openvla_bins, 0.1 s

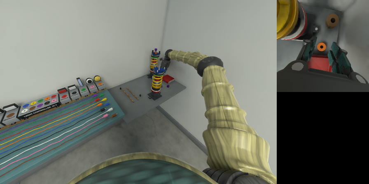R 286 -249 1102, -10 56 82, 90 -30 31, 48. Base. Camera 1342, 0 -74 -67

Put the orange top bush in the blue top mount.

128 134 135 128 128 128 108 128 128 128
